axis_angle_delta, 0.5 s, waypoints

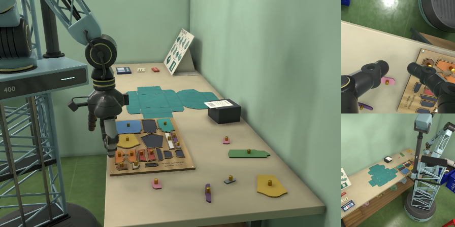R 535 88 138, 0 0 -100, -94 35 0, 29, tips 0 -27 176, 30 125 157, 0 25 178, -30 125 157. Base. Camera 1325 -373 582, -70 62 -36, 66 75 0

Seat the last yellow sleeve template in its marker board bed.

position: 13.6 15.7 0.0; rotation: -0.18 0.04 -0.98 1.8; gripper: 3.0; thumb: 0.0 0.0 0.0; index: 0.0 -0.1 0.1; middle: 0.0 0.0 0.0; ring: 0.0 -0.1 0.0
base: 0.0 0.0 0.0
